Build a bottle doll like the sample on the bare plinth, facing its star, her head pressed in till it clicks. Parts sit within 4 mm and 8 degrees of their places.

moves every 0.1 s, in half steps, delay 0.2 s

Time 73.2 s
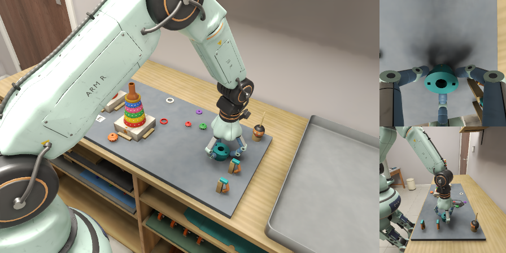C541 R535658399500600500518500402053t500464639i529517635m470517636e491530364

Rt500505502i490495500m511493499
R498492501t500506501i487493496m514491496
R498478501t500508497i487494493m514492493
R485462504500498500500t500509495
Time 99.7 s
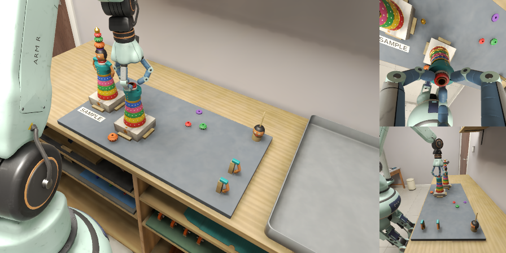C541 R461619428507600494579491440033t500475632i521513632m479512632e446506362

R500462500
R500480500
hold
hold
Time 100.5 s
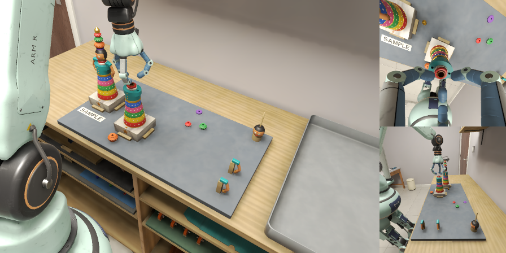C541 R461613428507600494579491440034t500475632i522513633m479512633e446505360

Rt500452513i541523513m460523513
Rt500462505i537521504m463521504
Rt500475498i523514498m477514498
Rt500488497
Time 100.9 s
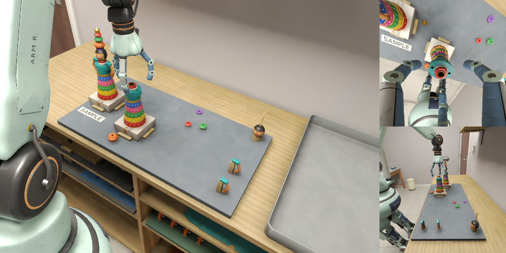C541 R461613428507600494579491440111t500436649i555531649m446531649e446505359

hold
Rt500496500
Rm499500500
Rt500501500
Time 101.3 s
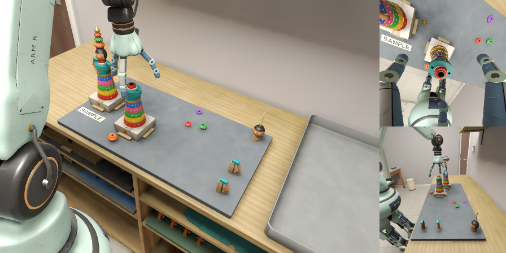C541 R461613428507600494579491440142t500418646i570541647m430541647e446505359

R503492498t500513500i490494500m511493500
R508480494t500513500m511494500
R522472489500496500500t500511500i491494500m510494500
R539474478501490502500t500507499i491495499m509495499
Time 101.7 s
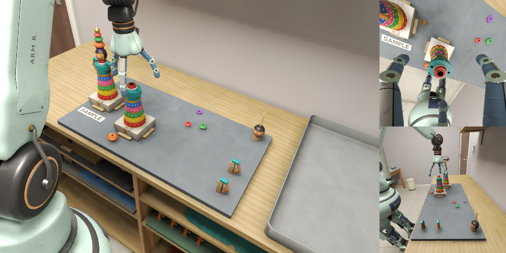C541 R462612428507600494579491440135t500424647i565538647m435538647e446504359

R556484468501486502500t500506500i491495500m510494500
R568496461501484502500t500505500i490495500m510494500
R576506455501482502500t500506500i490494500m511494500
R576512455500480500500t500507500i490494500m510494500
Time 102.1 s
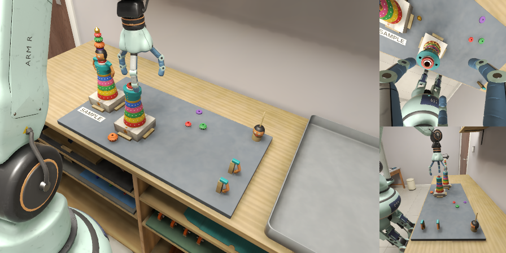C541 R471608422507600496584492446110t500434647i554531647m447531647e448502354

R575516456500480500500t500508500i490494500m510494500
R574520459500482500500t500508500i490494500m510494500
R576522458501482502500t500509500i490494500m510494500
R575524456500482503500t500509500i490494500m510494500
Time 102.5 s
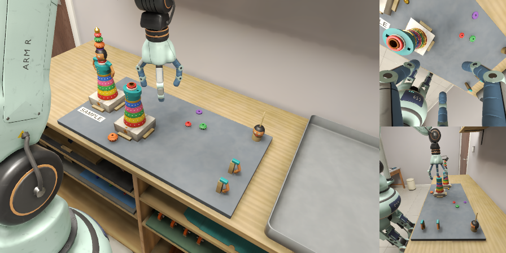C541 R487610413506600498591494459087t500442647i543525647m458524647e452501349

R575526456498482501500t500509500i489494500m510494500
R573530457500482500500t500511500i489494500m511494500
R571530458500482500500t500512500i489494500m511494500
R571530458501482502500t500512500i489494500m511494500
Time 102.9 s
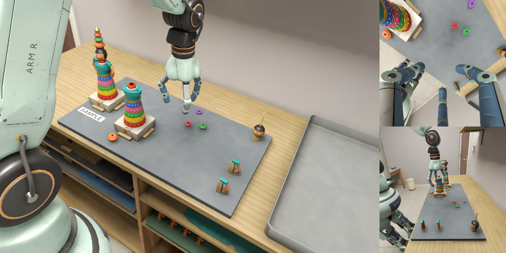C541 R503616403504600498596496472062t500453647i531518647m470517647e458502349

R573532460501482502500t500513500i495497500m505497500
R570534460500482500500t500513500i495497500m504497500
R569536458500482500500t500513500
R570538460500484500500t500505498i490494496m510494496
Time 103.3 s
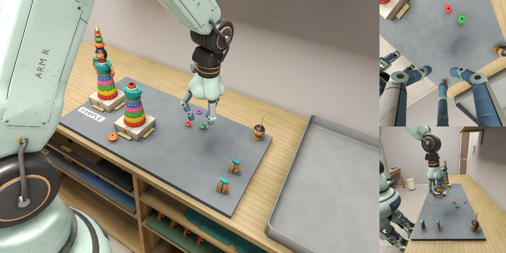C541 R518623394502600500599498485037t500469647i521512647m480512647e466505349

R567540462498484501500t500504500i499499500m501500500
R564542462498484501500t500502500
R557540466500486500500
R549536473500488500500
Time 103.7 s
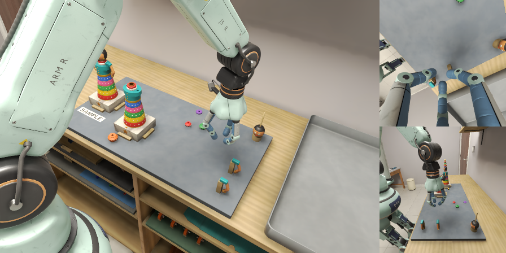C541 R533631386501600500600499498023t500477646i515509646m485509645e477510350

R537534477500490500500
R529532483500492500500
R517526489
R509520496500498500500
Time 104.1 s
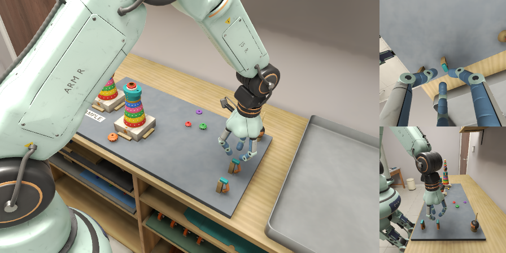C541 R543639380500600500600500506026t500479647i518510647m482511647e486517350

R503512498
hold
hold
hold
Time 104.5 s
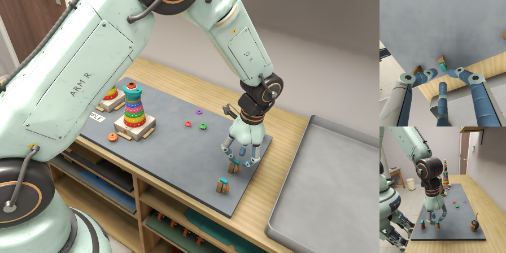C541 R545643379500600500600500508026t500479647i518510647m482511647e490520351

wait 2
R500498503500488500500
R501494504500476500500
R501494504500466500500
R501498504500462500500
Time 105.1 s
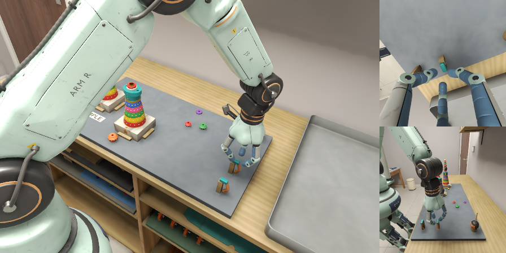C541 R544643379500600500599500511026t500479647i518510647m482511647e489519351

R501504504500466500500
R501512504500474500500
R501522504500484500500
R501530502500492500500
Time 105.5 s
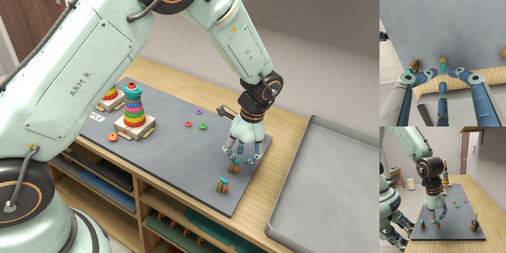C541 R545642380500600500593500536026t500479647i518510647m482511647e489520351

R500528500
R500520500
R500512500
hold
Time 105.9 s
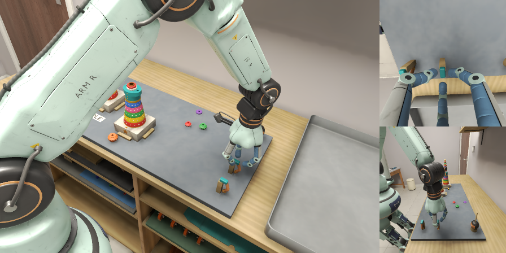C541 R545648380500600500590500543026t500479647i518510647m482511647e492523353

hold
hold
Rt500505500i495497500m505497500
hold
Rt500505500i495497500
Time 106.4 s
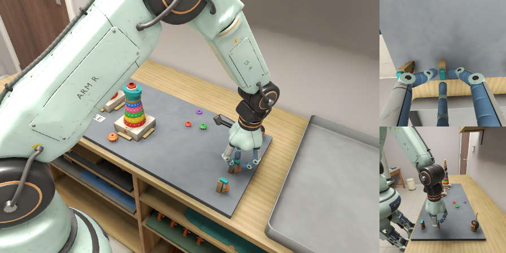C541 R545649380500600500590500543026t500479647i518510647m482511647e492523353

Rt500505500i495497500m505497500
Rt500503499i496498498m504498498
Rt500506497i492495495m507496496
R500490500
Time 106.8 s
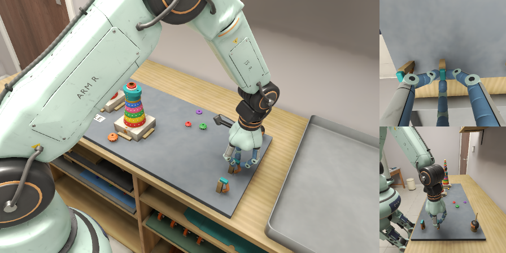C541 R545649380500600500590500543014t500485647i513507647m487507647e492523353

R500474500t500506497i493495496m506497497
R500456500t500505499i495496498m504498499
R500444500t500504499m503498500
R498426501
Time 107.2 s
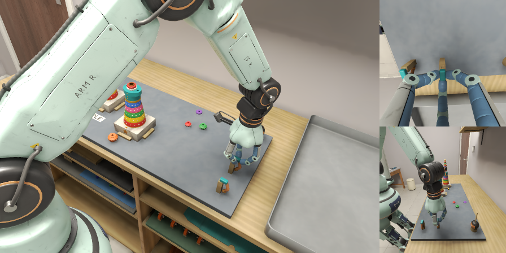C541 R545645380500600500590500543010t500486646i511507646m490506645e491522353

R496402501m503498499
R491390504m503498498
R482386509t500505498i495495497m504498498
R465398519500498500500i494495496m504498497
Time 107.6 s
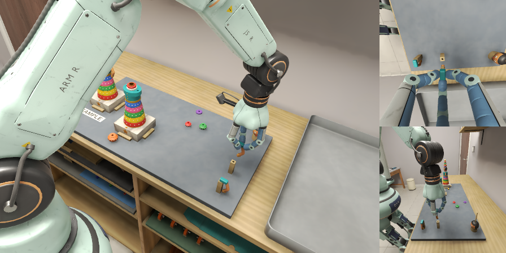C541 R544627381500600500590500543010t500486647i512507647m490506646e484514349

R444410532t500506497i493494496m505498497
R423434544498498501500
R407460553498498501500i494494497
R401482558
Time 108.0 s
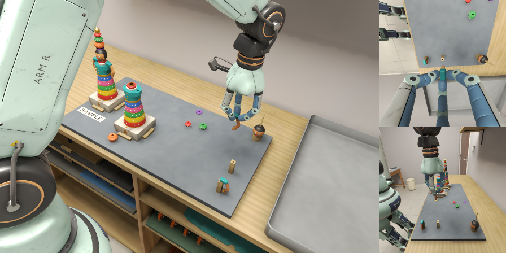C541 R535606386501600500590499544010t500486647i512507646m490506646e472505344

R398496557501498502500
R396506559501498502500
R396512559501498502500
R398518557
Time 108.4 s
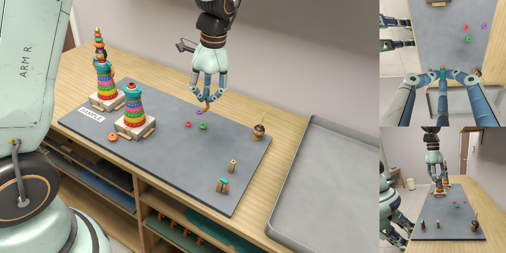C541 R514603398501600500589499545010t500487646i512507647m490506646e460501343

R398520557501498502500
R401522558501496502500
R407524553
R417522546
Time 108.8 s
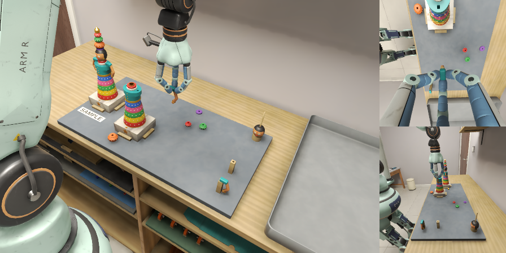C541 R492607410501600500589499546010t500487646i512507647m490506646e454500346

R431520538i493494496m503498499
R449514529501498502500
R467510520
R481506512
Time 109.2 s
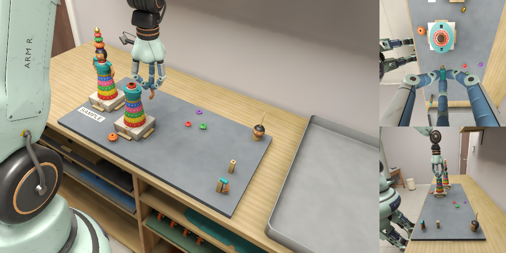C541 R475611420501600500588499547010t500487646i512507647m490506646e451501351

hold
hold
hold
hold
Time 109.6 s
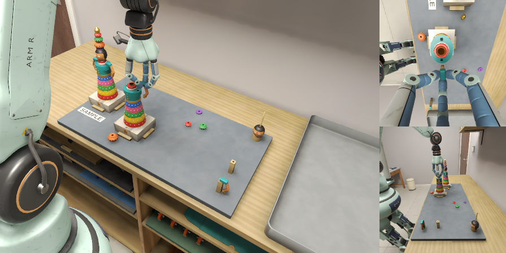C541 R472612422500600500588500548010t500487646i512507647m490506646e450502353

hold
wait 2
R490506503500504500500
R482510506500506500500
R485510506500506500500
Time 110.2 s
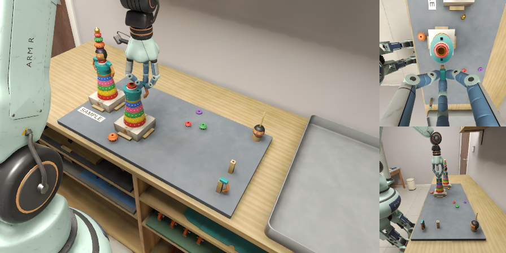C541 R472612422500600500588500548010t500487646i512507647m490506646e450502353

R491510504
R496510501
R500508500
R502506499
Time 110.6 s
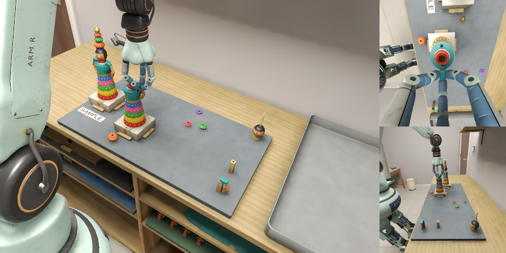C541 R469615423500600500590500545010t500487646i512507647m490506646e449502354

R502506499
R502506499i493493495m503499498
R500506500
hold
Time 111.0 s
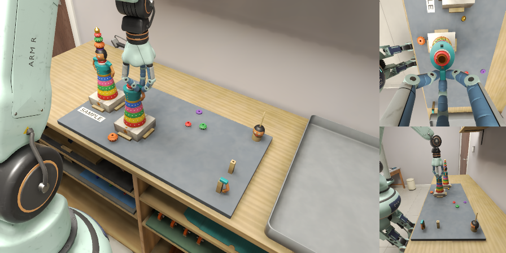C541 R469616423500600500589500545010t500487646i512507647m490506646e449503355

hold
hold
R500506500
R498512501
Ri494493496m502499499
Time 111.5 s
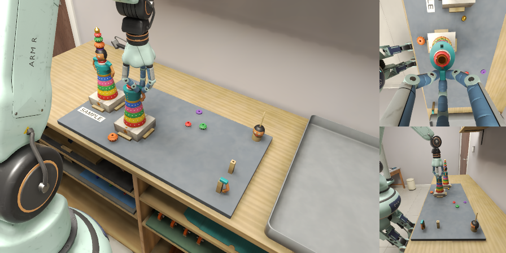C541 R469617423500600500589500545010t500486646i512507646m490506646e450503355

hold
hold
Rt500503499i497496498m501499500
R500500500t500499500i499500500m501500500
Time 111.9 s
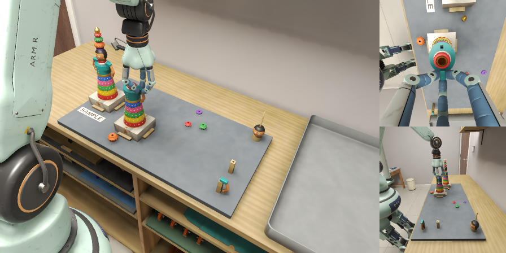C541 R469618423500600500589500545010t500487646i512507646m490506646e450503356

Rt500498500i502501500m498501500
R500500500t500496500i504502500m496502500
Rt500494500i506503500m493504500
R500496500t500493500i506503500
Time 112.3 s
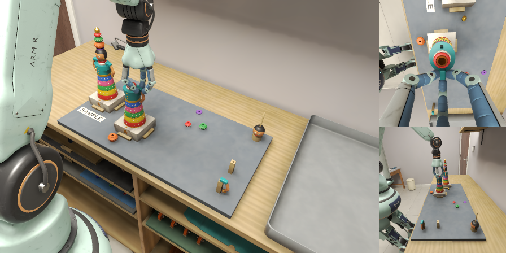C541 R469618423500600500589500545013t500485646i513508647m489507646e450503356

R502484499i504502500
R508472494t500498500i501501500
R526476478
R546488458t500501500
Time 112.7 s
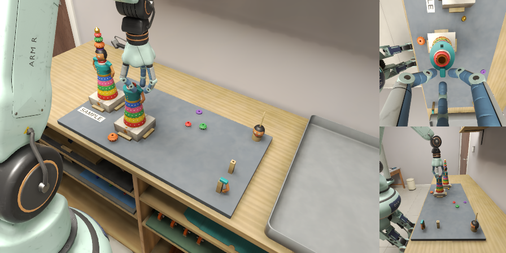C541 R469616423500600500589500545026t500478646i518511646m483510646e450503355

R565508440
R577522429498498501500
R585532423
R585536423499498498500
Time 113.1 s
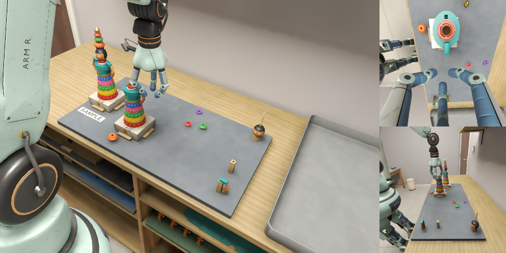C541 R480615412500600500589500545026t500479646i518511646m482510646e451501350

R584540421
R582540423
R580542427499498498500
R582544426
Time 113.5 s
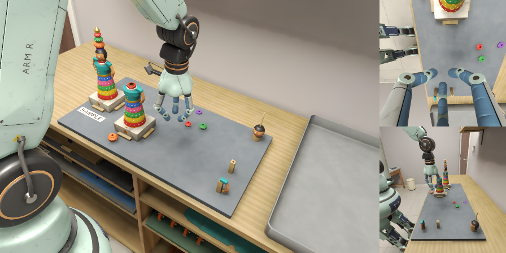C541 R498623396499600500589500546026t500479646i518511646m482510646e457501347

R583546424
R580544427499498498500
R577544429
R572542433
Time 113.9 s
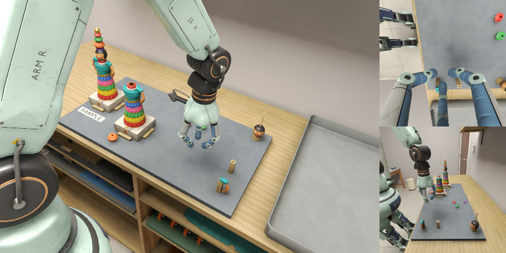C541 R515632379499600500588501547026t500479646i518511646m482510646e467504346

R562536443
R551530454
R534520469499498498500
R520512480
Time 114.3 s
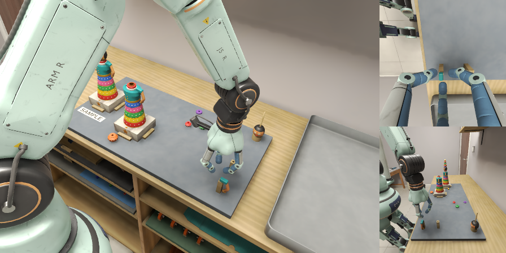C541 R529640366499600500588501548026t500479646i518511646m482510646e479509345

R510506490
hold
hold
hold
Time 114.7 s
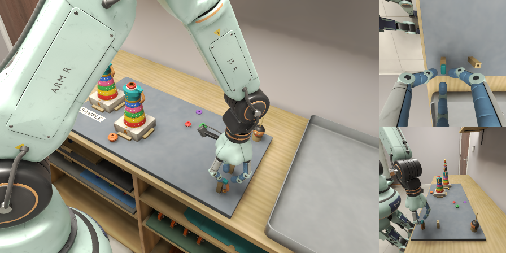C541 R533643362500600500588500548026t500479646i518511646m482510646e484512344

hold
R501516502500502500500
R504530502
R504530502500502500500
R503522500
